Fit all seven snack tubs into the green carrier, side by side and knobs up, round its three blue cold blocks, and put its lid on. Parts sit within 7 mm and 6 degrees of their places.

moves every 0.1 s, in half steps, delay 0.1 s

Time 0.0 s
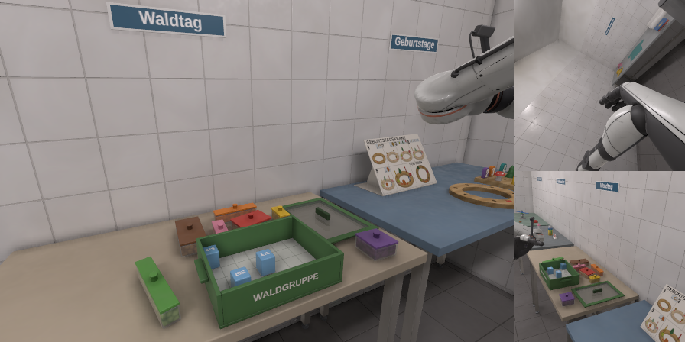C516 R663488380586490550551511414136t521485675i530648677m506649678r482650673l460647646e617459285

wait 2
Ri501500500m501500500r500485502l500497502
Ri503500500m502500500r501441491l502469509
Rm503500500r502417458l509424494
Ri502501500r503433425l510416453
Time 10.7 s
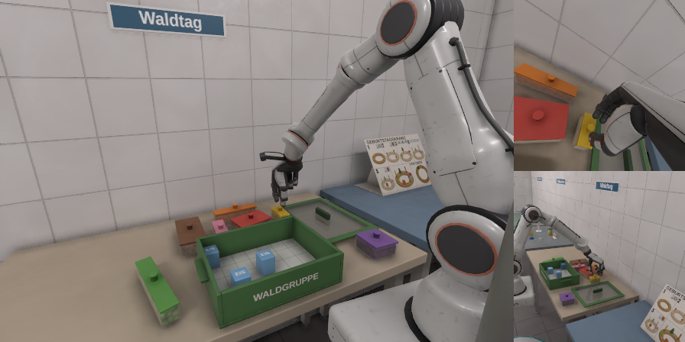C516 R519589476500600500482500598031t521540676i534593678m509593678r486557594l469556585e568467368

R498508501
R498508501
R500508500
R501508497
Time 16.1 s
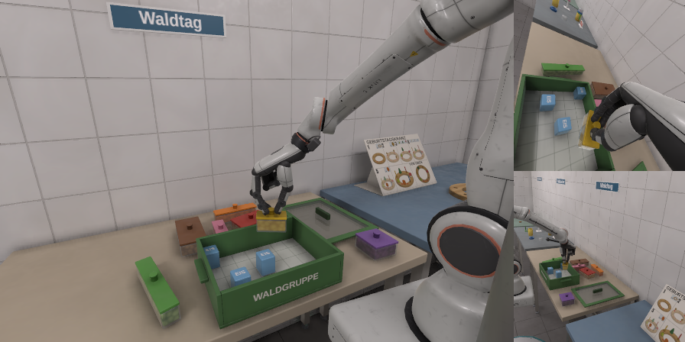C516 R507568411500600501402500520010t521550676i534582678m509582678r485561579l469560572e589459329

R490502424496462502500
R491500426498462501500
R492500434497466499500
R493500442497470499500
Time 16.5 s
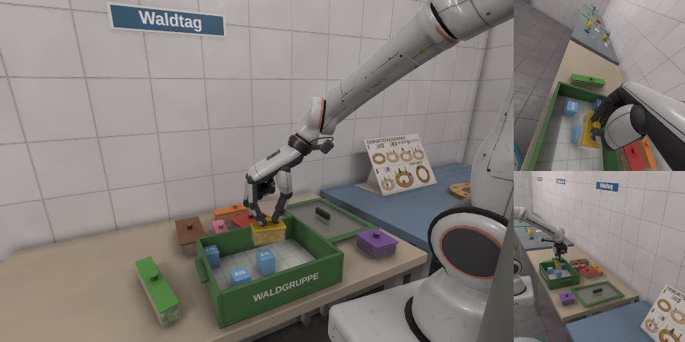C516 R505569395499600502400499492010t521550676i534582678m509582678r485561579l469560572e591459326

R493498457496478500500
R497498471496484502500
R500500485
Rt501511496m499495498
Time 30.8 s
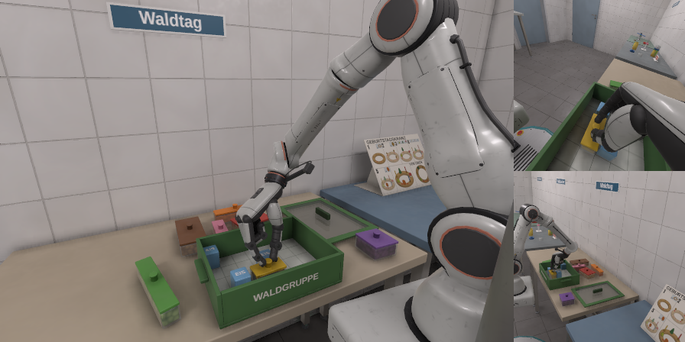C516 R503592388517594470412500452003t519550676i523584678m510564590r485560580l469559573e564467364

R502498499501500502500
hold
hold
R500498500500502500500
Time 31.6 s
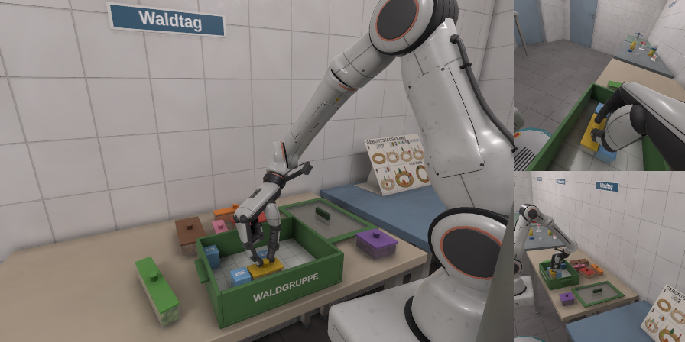C516 R501592388516594469411500455003t519550676i523584678m510564590r485560580l469559573e564467364

R500504500
hold
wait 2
R504500498t501506498i501494498
Rt500499500i500499500
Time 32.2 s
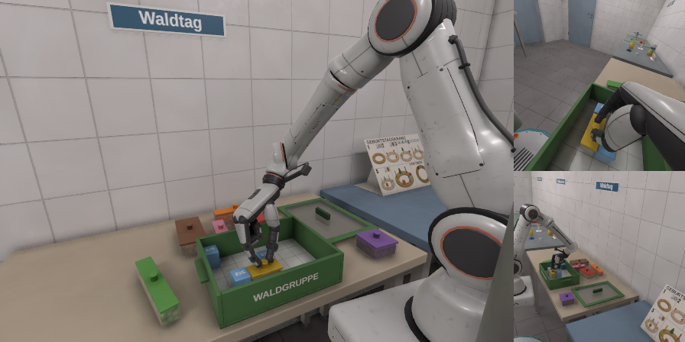C516 R501592388516594469411500455005t519548676i523585678m510564590r485560580l469559573e564467364

Ri500501500
R502498499t500499500i500501500
Rt500498500i499502500
R502494499t500497500i499503500
R504482498503502501500t501491500i499510500m500498504r500499502l501498503
R504470498508504503500t502491500i499508500m500499505r500497509l500498504
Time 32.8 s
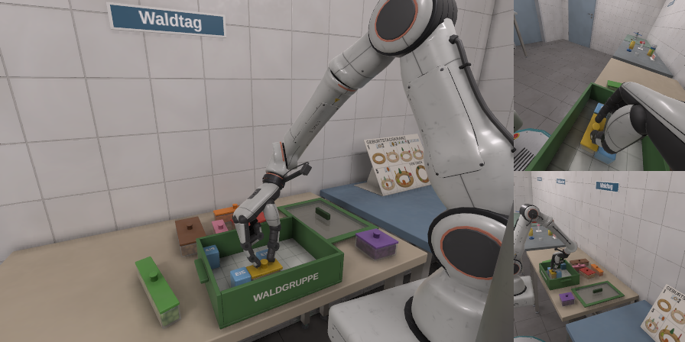C516 R501591388516594470411500455012t519544676i522591678m510563591r485560581l469558573e565466363

R504462500516508506500m499499510l501498508
R503462501522510510500t501498501m499500507r500499504
R502466504524512512500t501499501r500500503l501500504
R502472504524512510500m500500503r500500503l501500502
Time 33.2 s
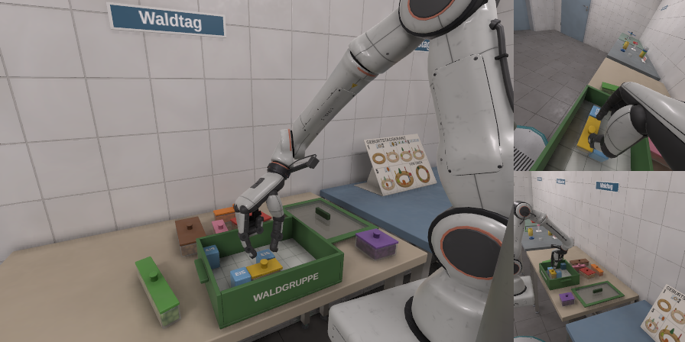C516 R501584390507598483407500462021t521537677i522596678m509562600r485557589l469556581e574461351

R502480504518510508500m500500503l500500502
R502488504510506504500m500500503r500500503l500500502
R501496502505502502500m500500503l501499502
Rm500500503r500500502
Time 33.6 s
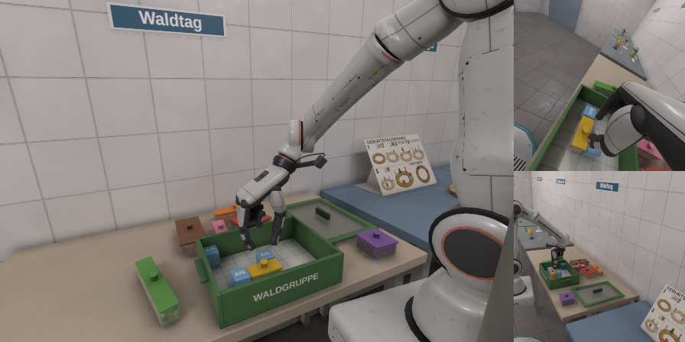C516 R500581391503600492406500467021t521537677i522596678m509562603r485557593l469556584e578460344

hold
R503498501
hold
hold
Rt500499500i500502501m500500502
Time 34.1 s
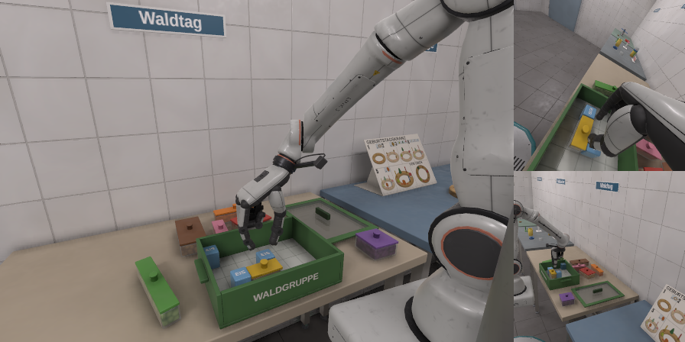C516 R500581391503600492406500467021t521537677i522596678m509562605r486557594l470555585e578460344

Rt500488502i500515503m499501516
Rt500469503i503532503m498513545
Rt500461500i508541499m496551564
Rt500464496i508532496m500580550
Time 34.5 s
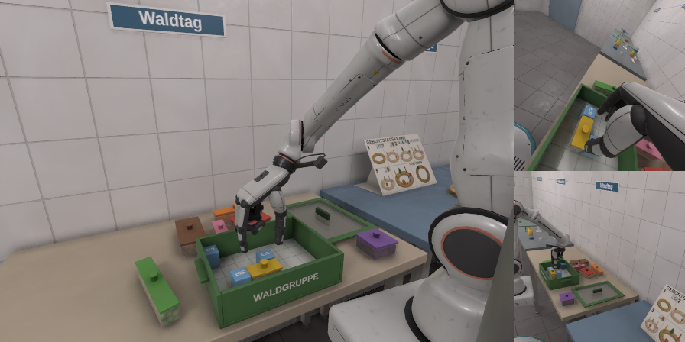C516 R500581391503600492406500467076t521507680i525630681m507579656r486557594l470555585e578460344

Rt500477496i508518496m502568522
R502498499m503536502
Ri503503499m502512499
hold
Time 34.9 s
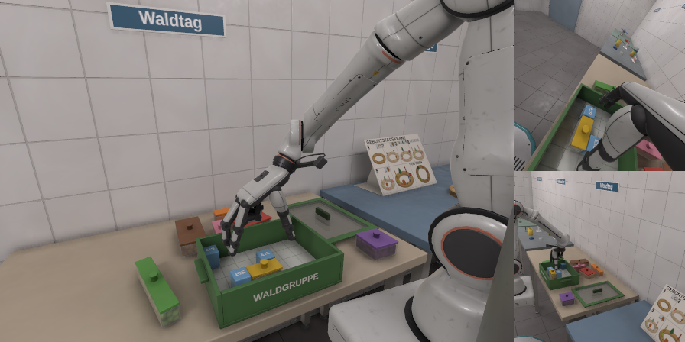C516 R500581391503600492406500467136t521484675i533648677m509648678r486557594l470555585e578460344

Rt500506501i500496501m500497500
R499500509t500511501i500490501m500491500
R496500521t500515501i500486501m500487500
R493498529500502500500t500513500i500489500m500487500
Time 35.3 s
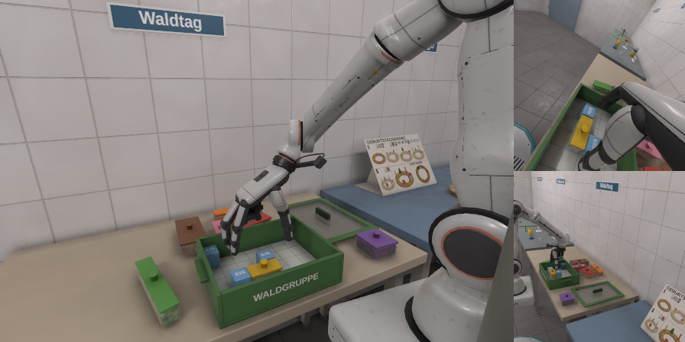C516 R500581393503600492406500467121t521496677i534637678m509640678r486557594l470555585e577460345

R493498529t500512500i500489500m500487500
R492498534503502501500t500512500i500489500m500488500
R490500539t500514500i500489500m500488500
R490500543t500512500i500489500m500488500
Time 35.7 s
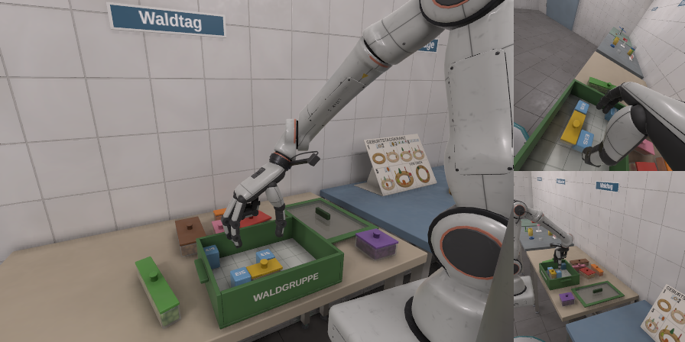C516 R497581400503600492405500468089t521513677i533622678m509623678r486557594l470555585e574461350

R489500546503502501500t500510500i500489500m500488500
R486498549t500509500i500489500m500488500
R486498554503502501500t500509500i500488500m500488500
R485500558t500509500i500487500m500488500
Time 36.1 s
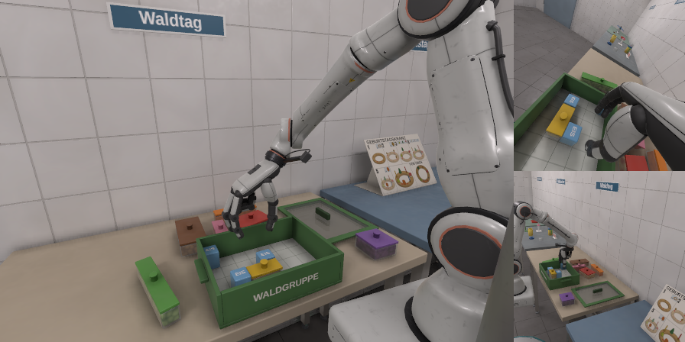C516 R494581411502600493405500469060t521526677i533608678m509607678r486557594l470555585e570463358

R485500558503502501500t500509500i500487500m500488500
R484500556503504501500t500509500i500494500m500490500
R484498556t500509500i500494500m500495500
R483498559503502503500t500503500m500498500
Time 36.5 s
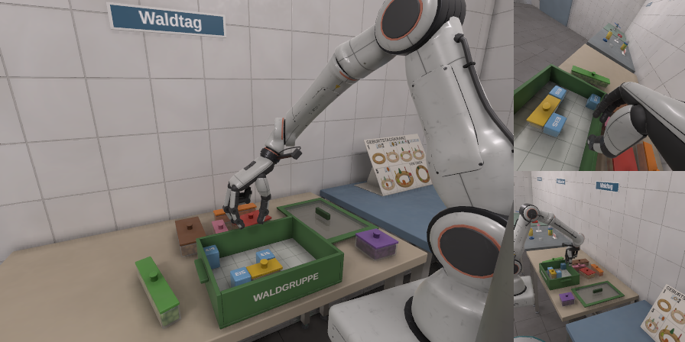C516 R490581424502600494404500471037t521537677i533596678m509594678r486557594l470555585e566467366

R483500559i500498500
R484500556503502501500t500505499i500496499m500496499r500500499l500500499
R484500556504502500500t500501500i500499500m500499500r501500500l501500500
R485500558t500501500i500501500r500500501l501500500
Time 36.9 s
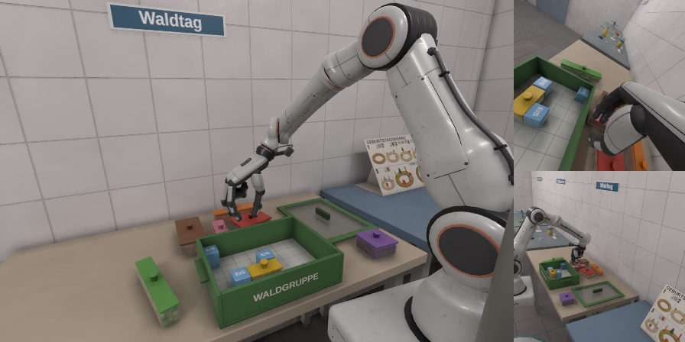C516 R486582437502600495404500472029t522541676i534591678m509591677r486557593l470555584e562472375

R486500556503504501500i500502500r500500501
R485500558
R484500556503502503500m500501500
R484502556505502502500
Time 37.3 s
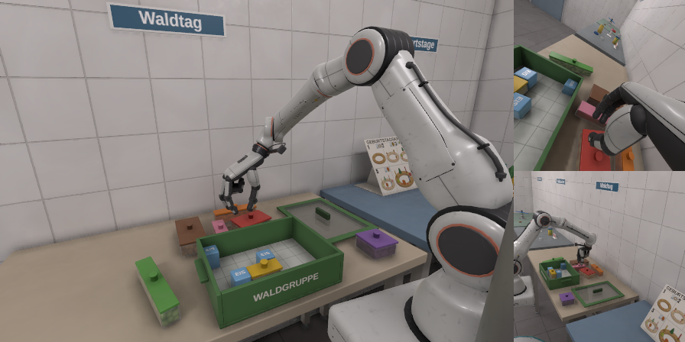C516 R482582450501600496404500473032t521540677i534593678m509593678r486557594l470555585e558479383

R484502556
R484500556503502501500
R484502556503502501500
R485502558503504503500
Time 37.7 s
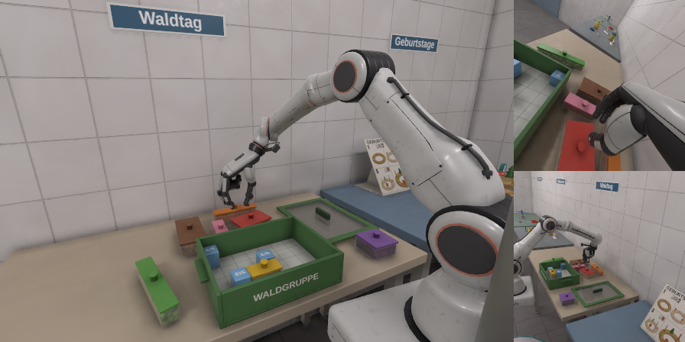C516 R478583462501600497403500475032t521540677i534593678m509593678r486557594l470555585e555487391

R485504558
R486506554503502501500
R487508551504502500500
R488506548
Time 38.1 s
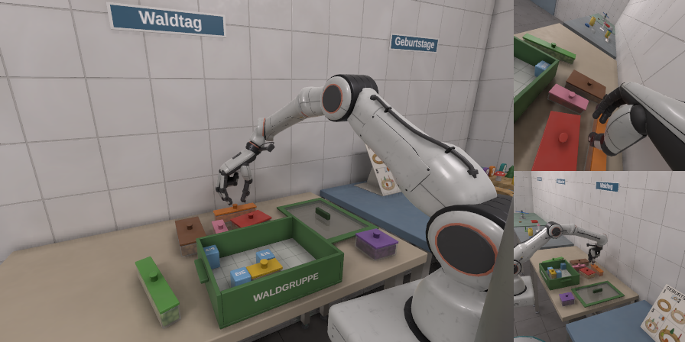C516 R474585475501600498403500476032t521540677i534593678m509593678r486557594l470555585e552498399

R488506544503502503500
R492510534
R496510521
R497510514
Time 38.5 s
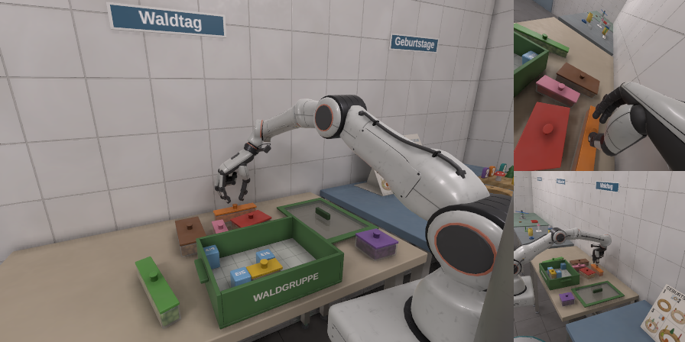C516 R472587482500600499403500477032t521540677i534593678m509593678r486557594l470555585e550507405

R498510510
R500506504
R501500502
hold
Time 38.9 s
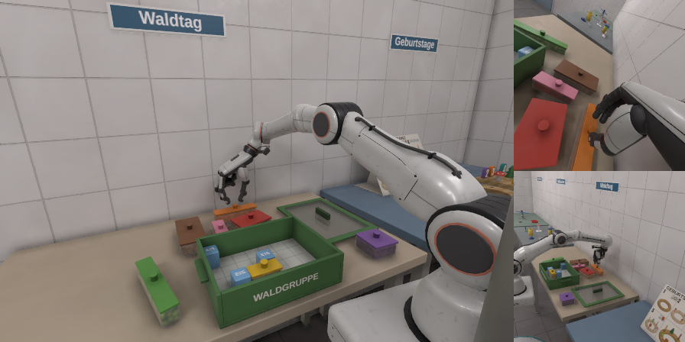C516 R471588484500600500403500477032t521540677i534593678m509593678r486557594l470555585e549510406

hold
hold
hold
R503496497
hold
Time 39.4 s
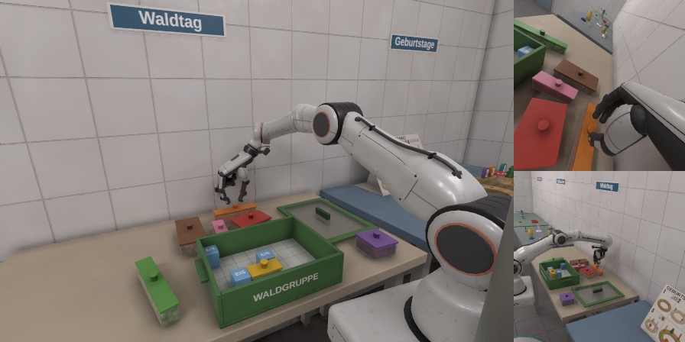C516 R471589484500600500403500477032t521540677i534593678m509593678r486557594l470555585e550509406

R503496497
hold
hold
R504506500t500502500i500499500m500499500
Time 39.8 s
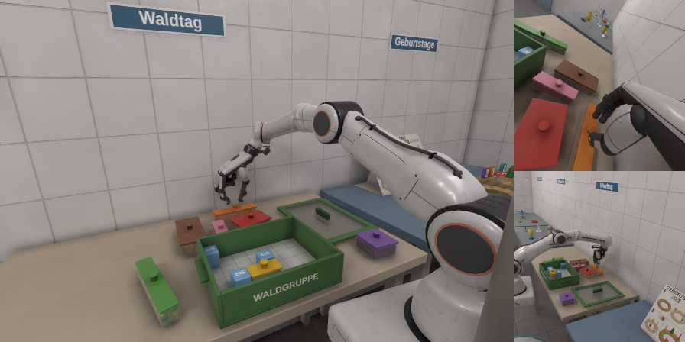C516 R471588484500600500403500477032t521540677i534593678m509593678r486557594l470555585e550509406

R507516501t500505500i500495500m500495500
R506524500
R504524498t500504500i500495500m500495500
R504518498t500504500i500495500m500495500
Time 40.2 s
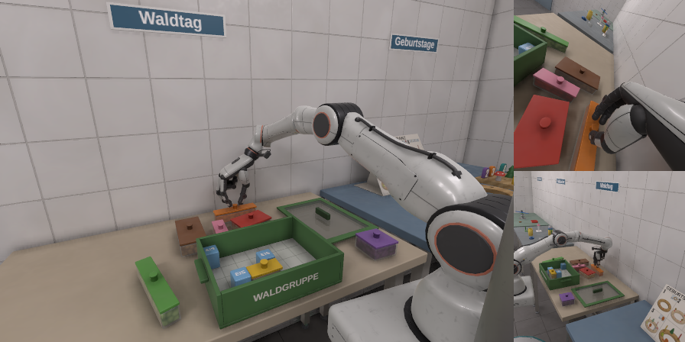C516 R472593484500600500403500477022t522545677i534588678m509588678r486557594l470555585e550510406

R504508498t500504500i500495500m500495500
R502500499502500499500t500504500i500495500m500495500
Rt500499500i500495500m500495500
Ri500494500m500501500
